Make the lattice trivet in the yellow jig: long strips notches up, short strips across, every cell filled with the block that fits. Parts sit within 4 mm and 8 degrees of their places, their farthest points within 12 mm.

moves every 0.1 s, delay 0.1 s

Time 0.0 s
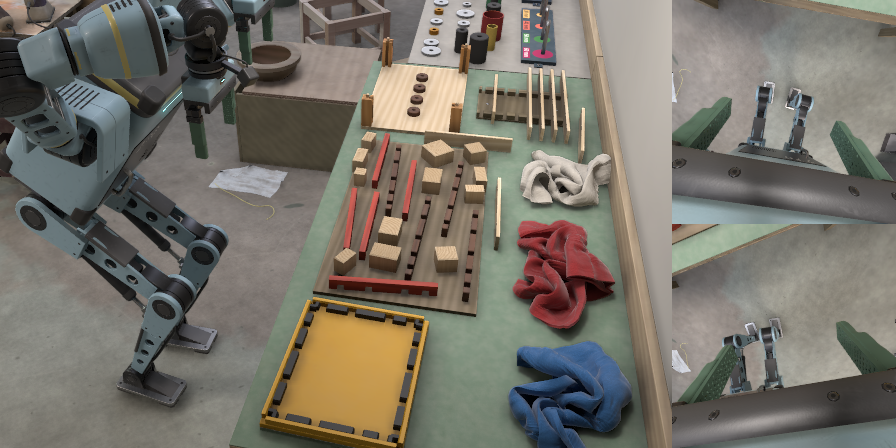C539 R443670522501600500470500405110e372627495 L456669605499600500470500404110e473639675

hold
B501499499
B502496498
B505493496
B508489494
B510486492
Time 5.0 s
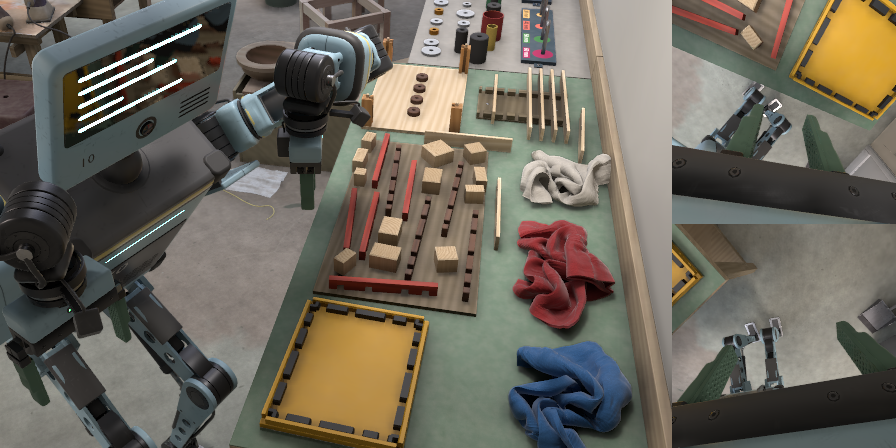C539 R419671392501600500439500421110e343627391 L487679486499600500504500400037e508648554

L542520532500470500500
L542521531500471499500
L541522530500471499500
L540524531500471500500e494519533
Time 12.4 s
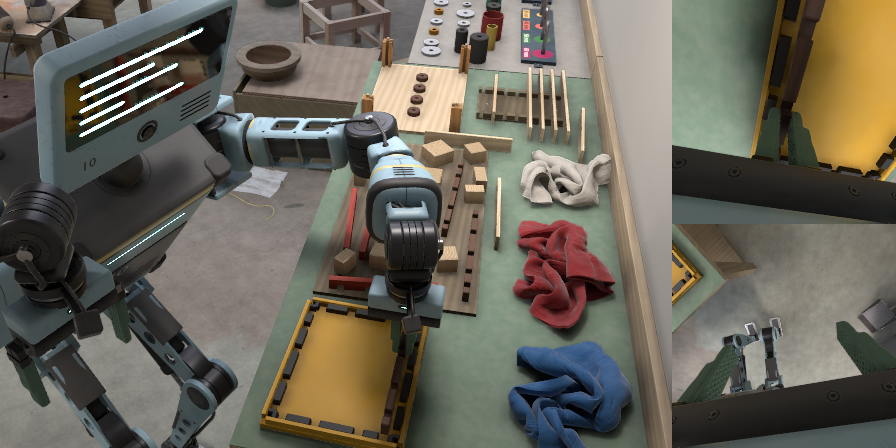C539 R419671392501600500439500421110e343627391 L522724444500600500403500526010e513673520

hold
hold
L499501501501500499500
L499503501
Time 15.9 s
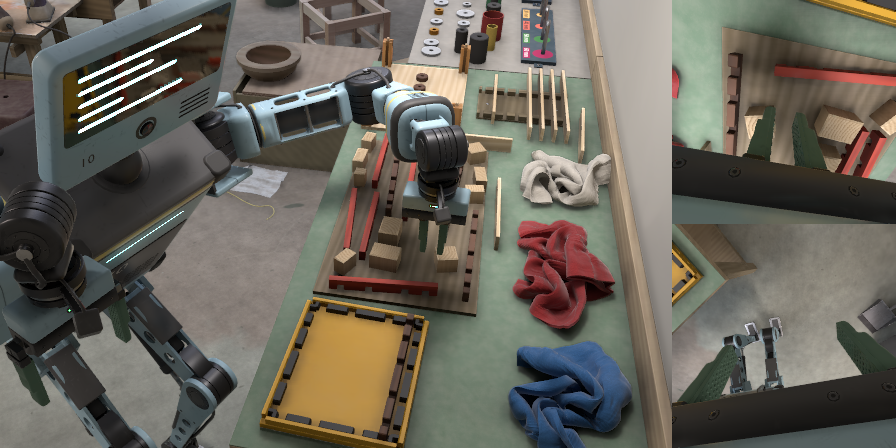C539 R419671392501600500439500421110e343627391 L540717500500600501403500526020e514675569

L517500553
L517500552
L517501553
L517501552
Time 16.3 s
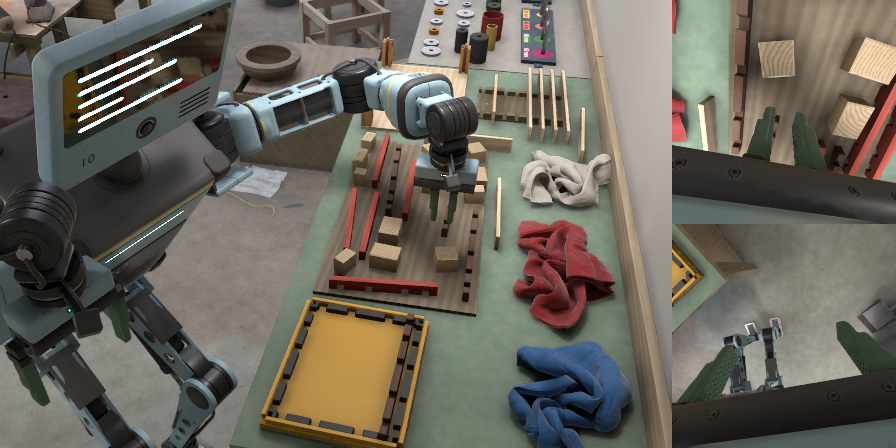C539 R419671392501600500439500421110e343627391 L548717523500600500404500527020e508678585

L517501553
L517503551500500500500
L516507548
L514510543
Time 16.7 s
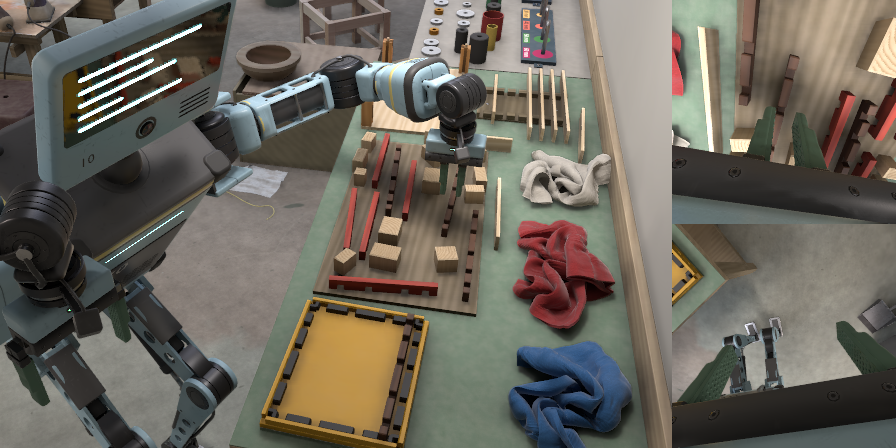C539 R419670392501600500439500421110e343627391 L555718545500600500404500527020e502681596

L510512530
L506513517
L503508507
hold
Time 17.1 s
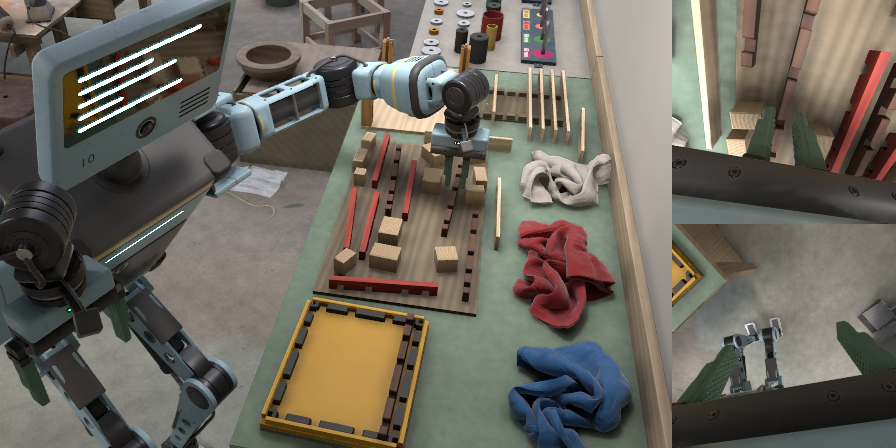C539 R419670392501600500439500421110e343627391 L559723557500600500404500527020e498684601

hold
hold
L499507499500501500500
L498515500
L499518501
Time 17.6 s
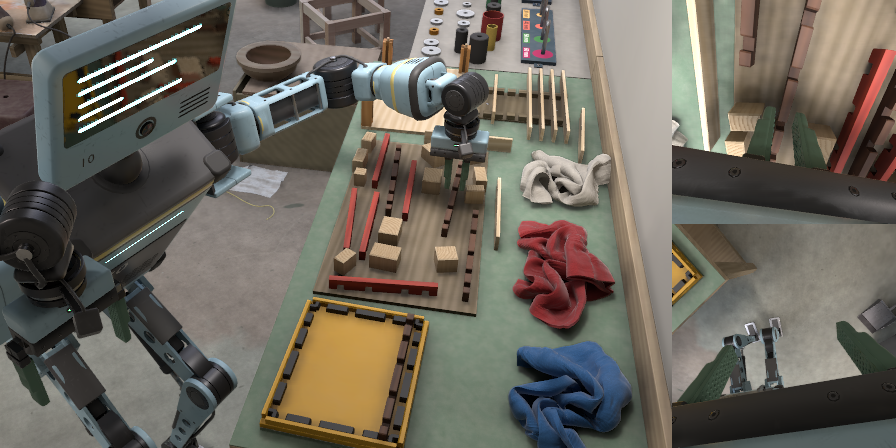C539 R419671392501600500439500421110e343627391 L559726557500600500404500528020e498684601

L500516500
L500513500
L500508500500500500480
L500504500
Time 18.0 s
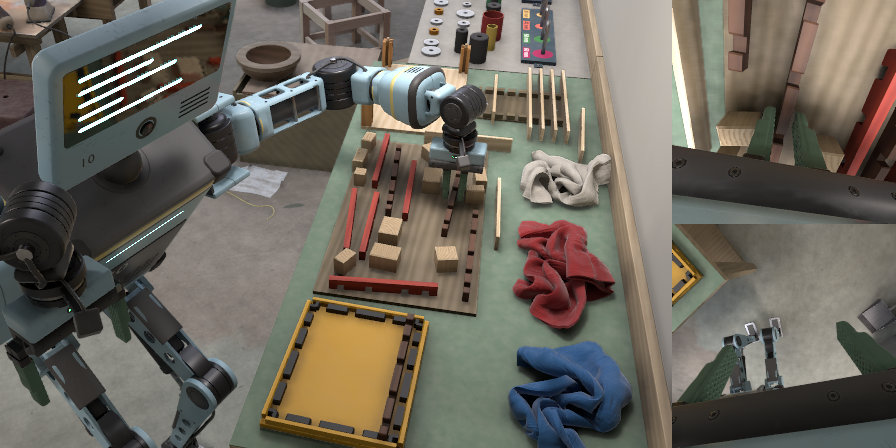C539 R419671392501600500439500421110e343627391 L559732557500600500404500528020e497685602

hold
hold
L500501500
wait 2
L500496500
L499489500
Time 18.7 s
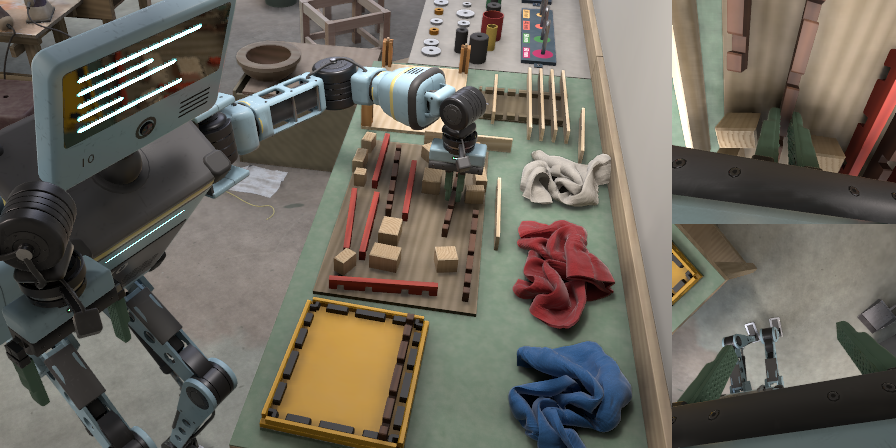C539 R419671392501600500439500421110e343627391 L558732557500600500404500528010e497685602

L500478500
Re499500500 L499469497e503491496
L494465486
L489467472
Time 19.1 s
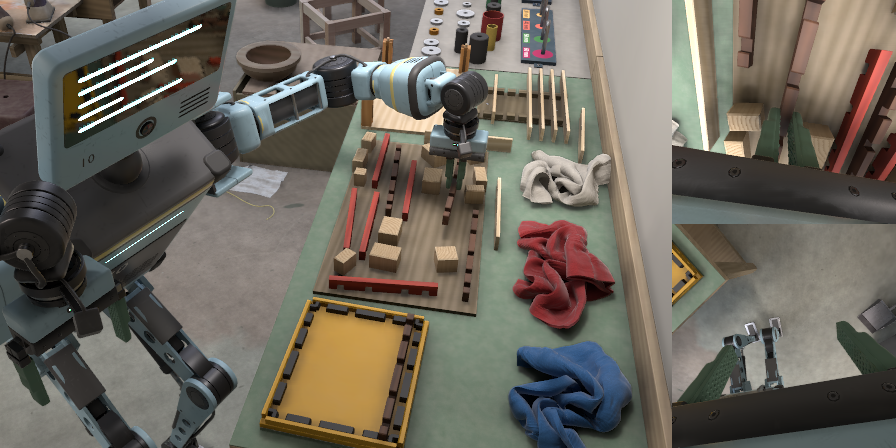C539 R419670392501600500439500421110e343627391 L558722556500600500404500528010e497683601

L484478460
L482488454
L481495452
L481498451e512491480
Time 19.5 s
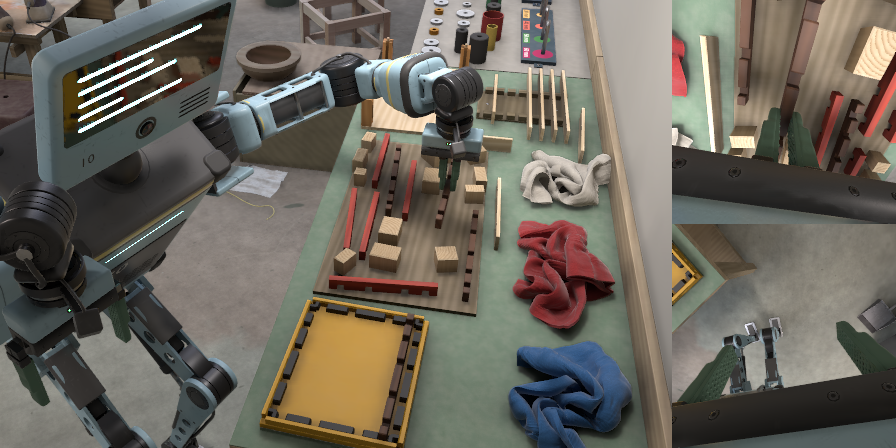C539 R419671392501600500439500421110e343627391 L551713538500600501404500528010e502680595

L481499451
L480499451
L480501451
L481500451500499500500
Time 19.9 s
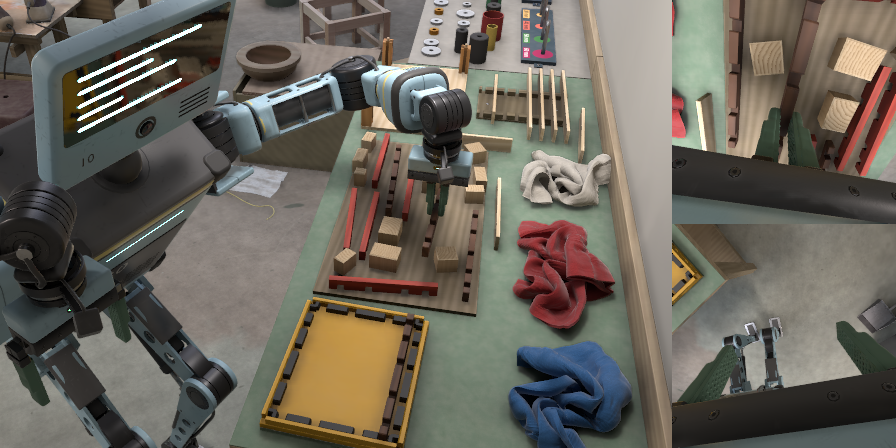C539 R419671392501600500439500421110e343627391 L542713517500600501404500528010e508676585

L481500451e512491468
L480500450e511490465
L480499451e510492462
L481500452e508492461
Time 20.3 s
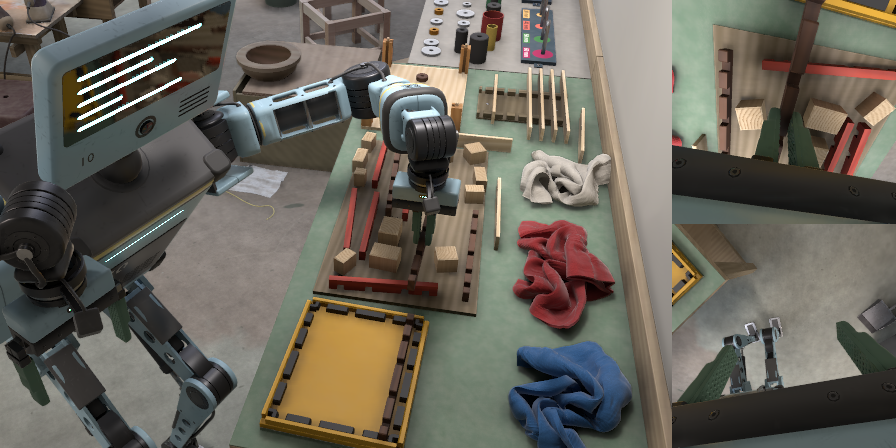C539 R419671392501600500439500421110e343627391 L533713493500600501404500527010e514672566

L481500451
L481499451
L480500450
L481500451499499500500
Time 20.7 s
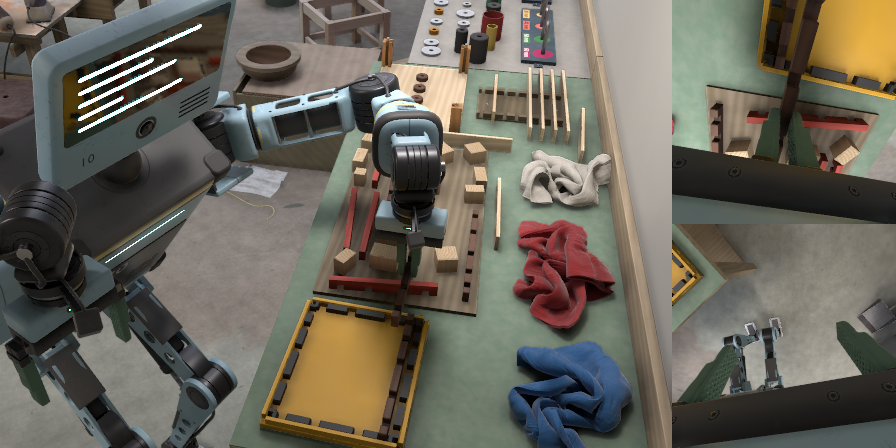C539 R419670392501600500439500421110e343627391 L526713475500600501404500527010e516670552

L481500451e496493456
L481501452
L480504452
L481508453
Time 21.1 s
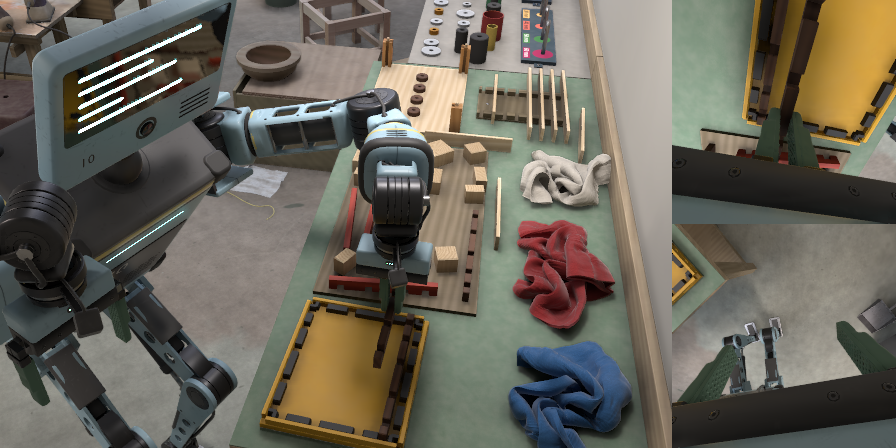C539 R419671392501600500439500421110e343627391 L517714454500600500403500526010e515668532

L484515458
L487521467e491508470
L493523481e495508483
L498518493e499506495
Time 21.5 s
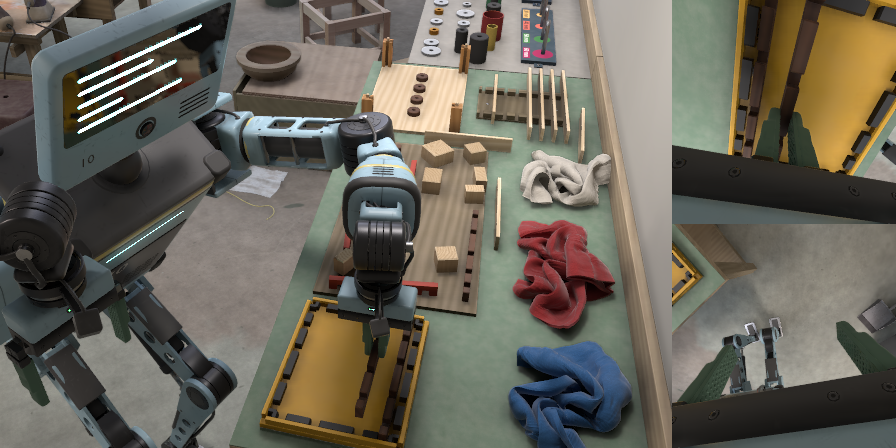C539 R419670392501600500439500421110e343627391 L510721437500600500403500526010e510671515

L500511500e501504499
Le501501502
hold
hold
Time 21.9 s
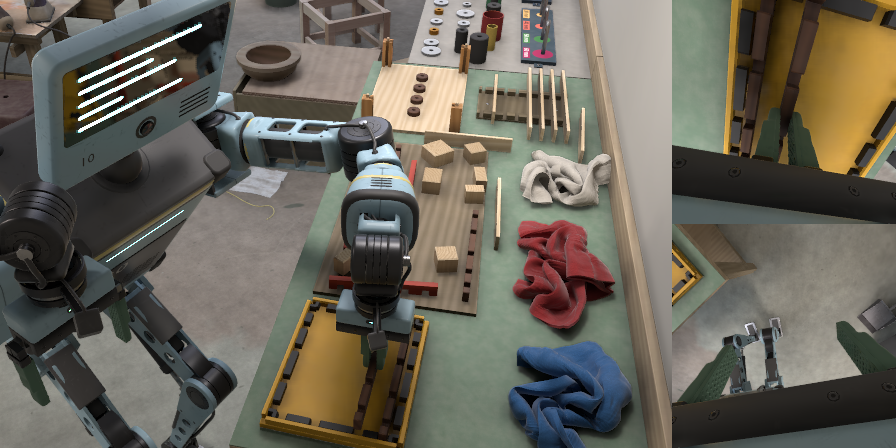C539 R419671392501600500439500421110e343627391 L510725437500600500403500526010e510672514

L500501500
L501503500
L500506500
L500507500
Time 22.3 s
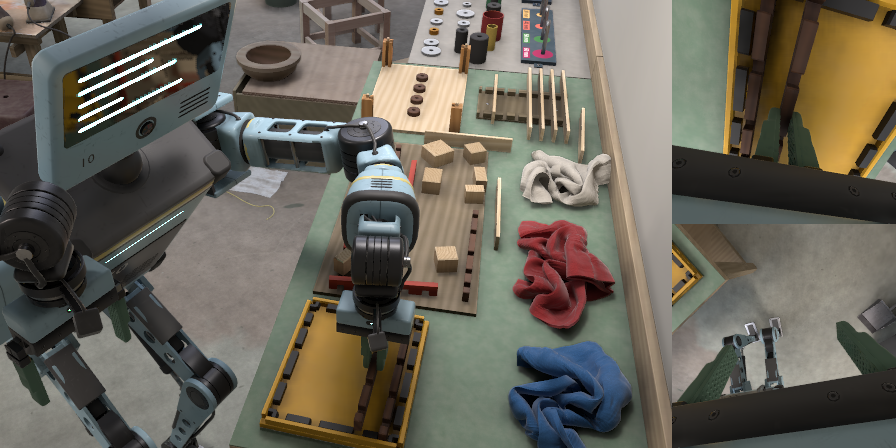C539 R419670392501600500439500421110e343627391 L510726437500600500403500526010e510673514

L500508500
L500508500
L500507500
L500506500
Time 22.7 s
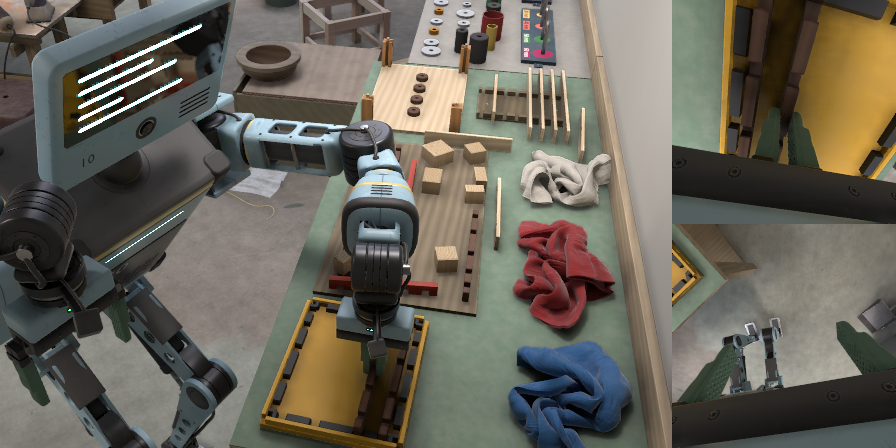C539 R419671392501600500439500421110e343627391 L510729437500600500403500526010e511675514

hold
hold
hold
L500501500500499500510
L500501500500499500507
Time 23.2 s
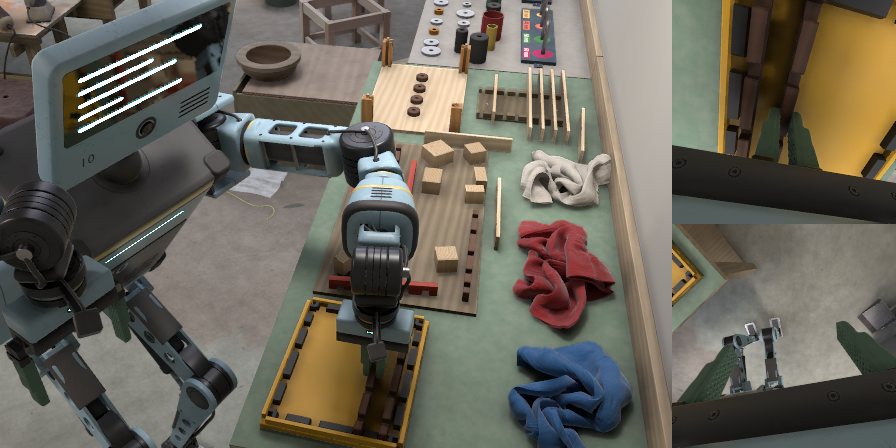C539 R419670392501600500439500421110e343627391 L510730437500600500403500526010e511675514

hold
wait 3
L500495500
L500490500
L500484500
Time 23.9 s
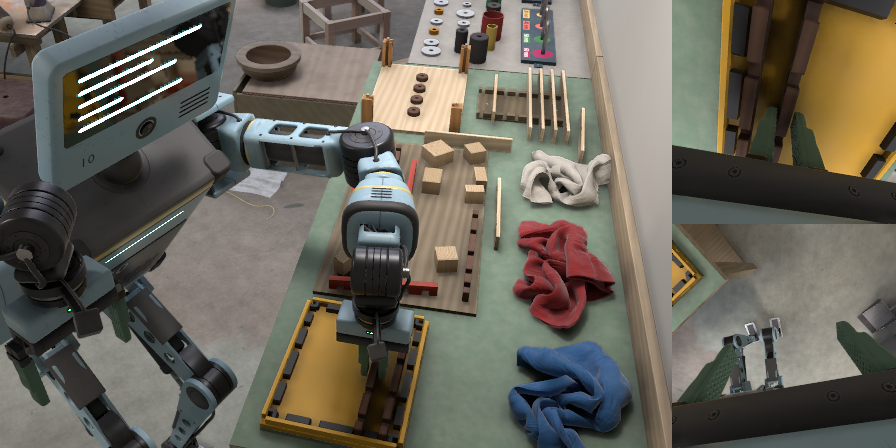C539 R419671392501600500439500421110e343627391 L510730437500600500403500525017e511675514

L501479502500498500500
L508477512500486500500
L516479524500472501506e506488523
L521487531500464501500e508491529
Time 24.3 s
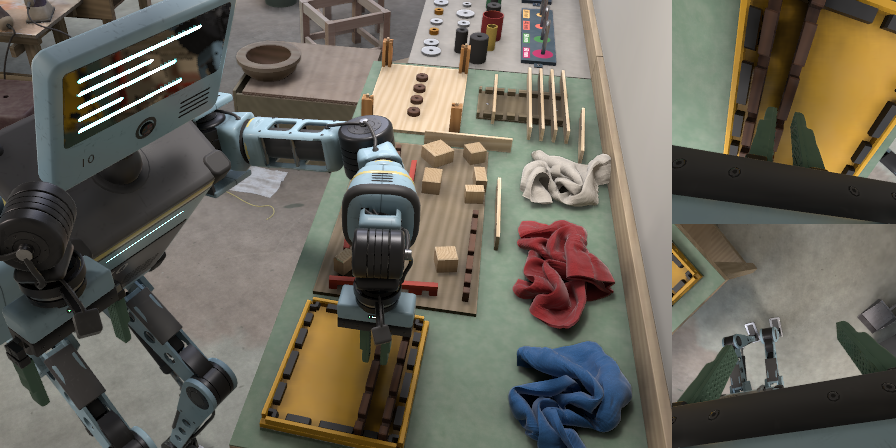C539 R419671392501600500439500421110e343627391 L512722438501600500401501517017e511672516

L522493532500463500500e508495529
L521498532500462500500e507496530
L522498532500461500500
L521500532500462501500
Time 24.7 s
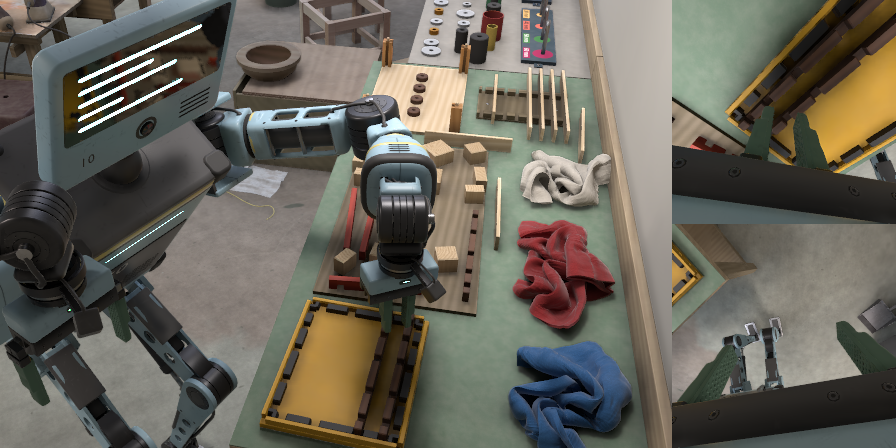C539 R419670392501600500439500421110e343627391 L521717452500600500407500463023e514668529

L521500531500462501500
L522500532500461500500
L521500532500462500500e501498528
L521500532500462500500e500497526
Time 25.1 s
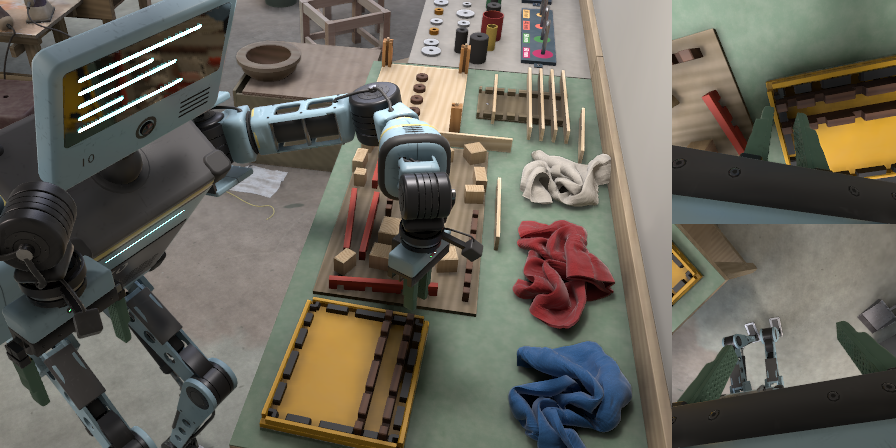C539 R419671392501600500439500421110e343627391 L530717466500600500442500418023e516669541

L522500532500462500500e499498526
L522500532500462501500
L522500532500462501500
L521500532500462500500
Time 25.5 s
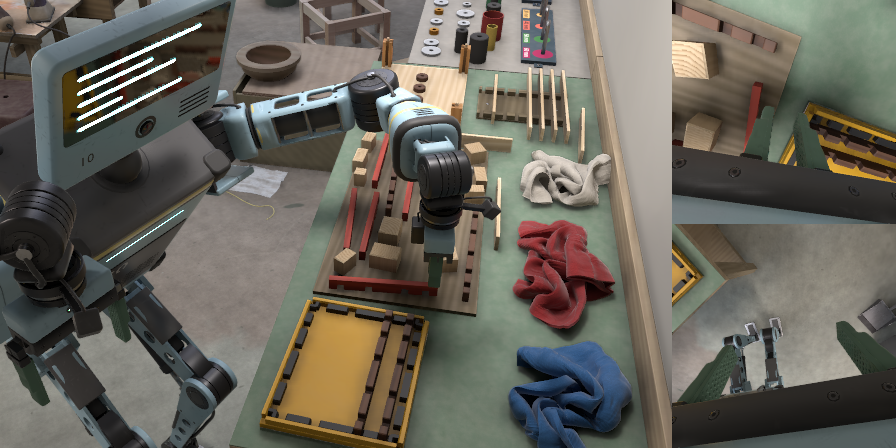C539 R419670392501600500439500421110e343626391 L539717480500600500496500400023e516669553

L521500532500462500500
L522500532500461500500e496500521
L521501531500462500500e496501519
L521502531500462500500e496502518
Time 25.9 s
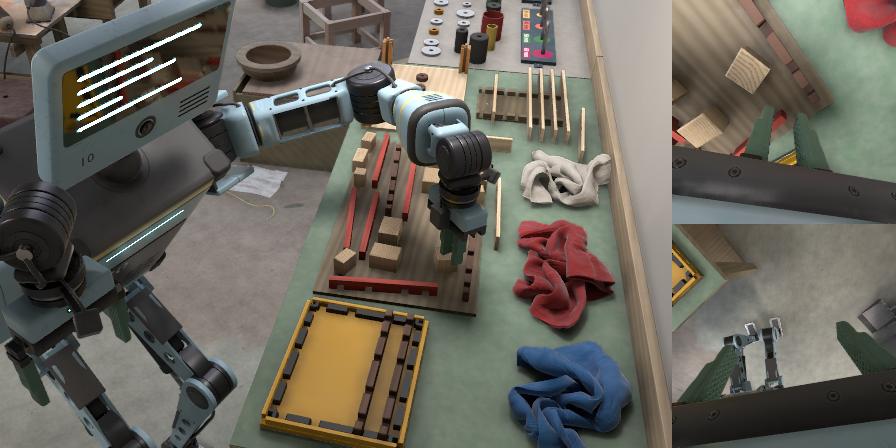C539 R419671392501600500439500421110e343626391 L549718493500600500551500414023e515670562

L522503532500462500500e496503517
L520506530500464500500e497503514
L518509527500467500500
L513512519500476500500
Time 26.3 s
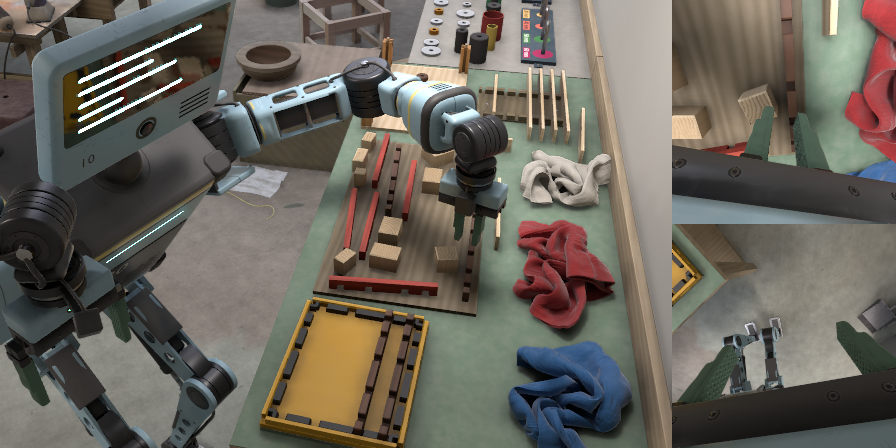C539 R419670392501600500439500421110e343627391 L558719507500600500589500454023e513671569

L508513512500486500500
L504509505500494500500
hold
L500500500
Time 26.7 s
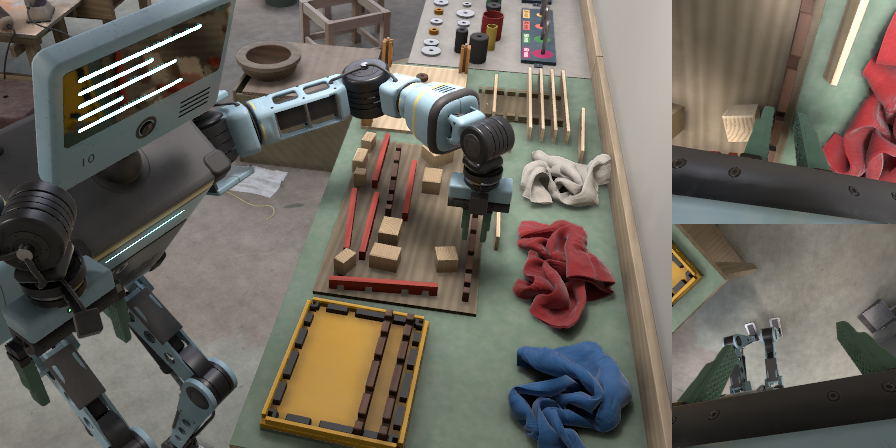C539 R419671392501600500439500421110e343627391 L562724513500600500597500477023e513673572

hold
hold
L499504501
L499509503
L499515503
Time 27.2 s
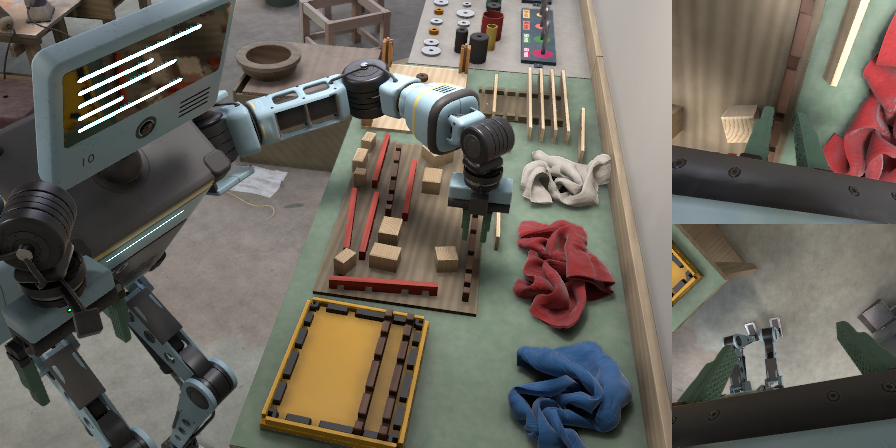C539 R419671392501600500439500421110e343627391 L562724513500600500597500477023e513674573

L500519502
L501516500
L500512500500500500477
L500506500
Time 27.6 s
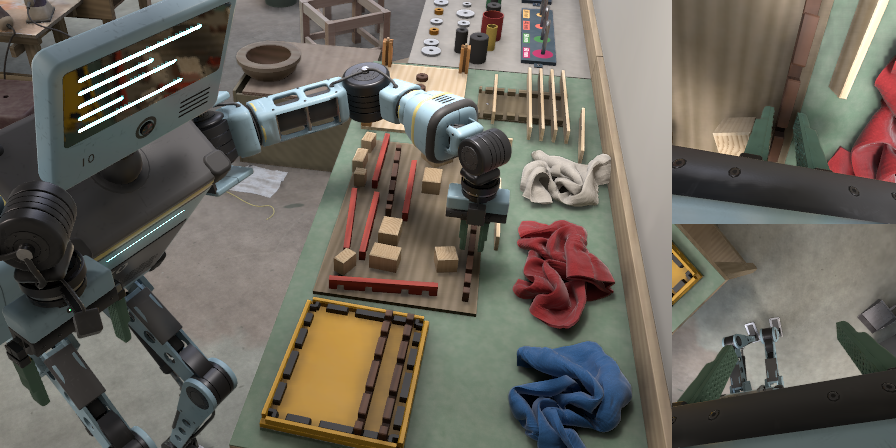C539 R419671392501600500439500421110e343627391 L562731514500600500597500477023e513676574

L500503500
hold
hold
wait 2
L500496500
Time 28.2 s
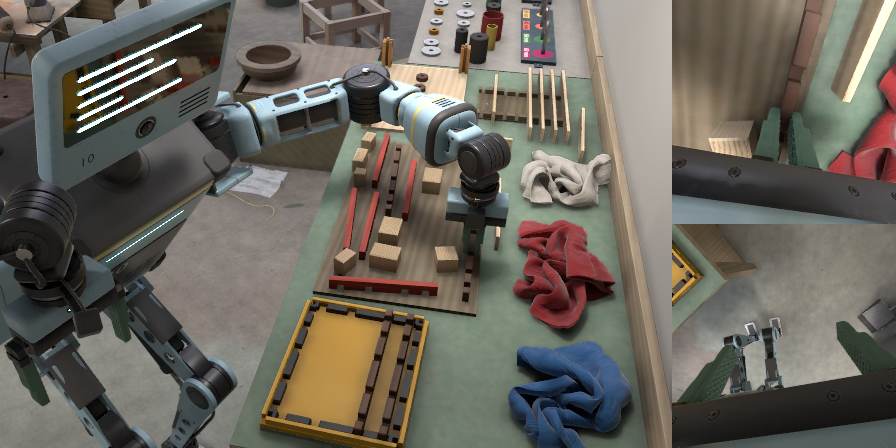C539 R419670392501600500439500421110e343627391 L562733514500600500597500477010e513677574

L500489500
L500477500e499488498
L498468498500502500500
L490465491500512500500
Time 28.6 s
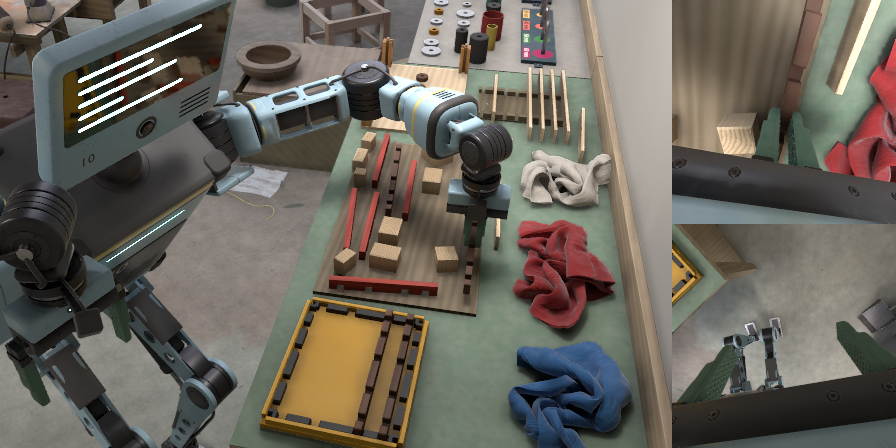C539 R419670392501600500439500421110e343627391 L562726514500600500597500477010e513675574

L482469481500524500500
L477479475500532500500
L474487472500535500500
L473494472500536500500e502495489
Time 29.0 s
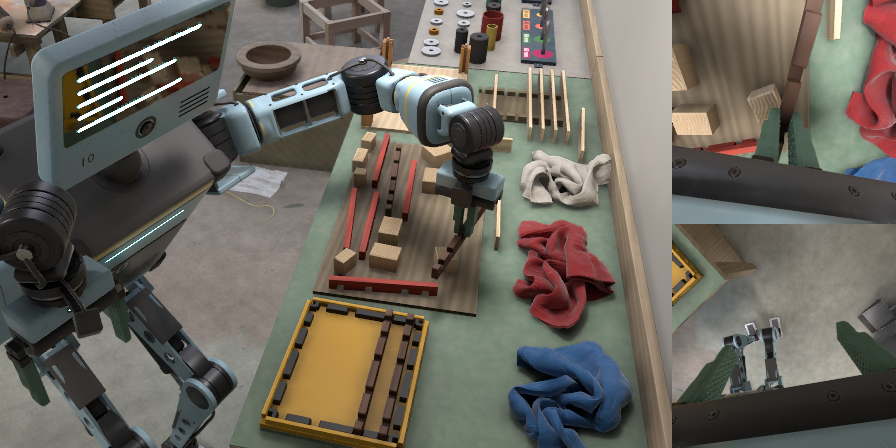C539 R419671392501600500439500421110e343626391 L554715505500600500582500443010e513670571

L473497471500536500500e502493487
L474499471500536500500
L474500471500536500500
L473501471500537500500
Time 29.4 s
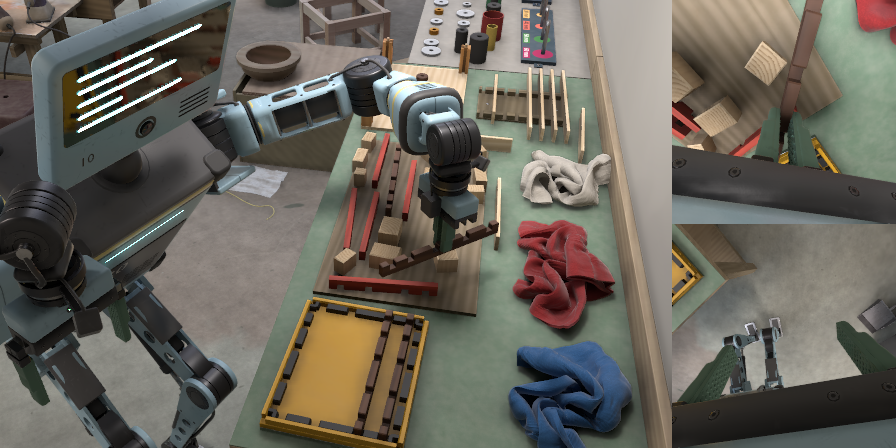C539 R419670392501600500439500421110e343626391 L542713493500600500541500409010e514668565

L473499472500536500500
L473500472500536500500e502495480
L474500472500536499500
L474500471500536499500
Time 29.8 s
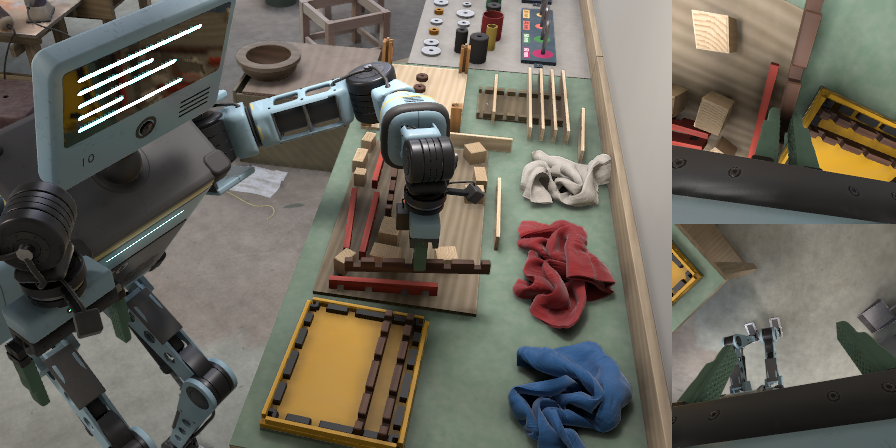C539 R419671392501600500439500421110e343627391 L531713481500600500487500401010e515667557

L473500471500536500500
L474500472500536500500
L474500472500536500500e499496474
L473500471500536500500
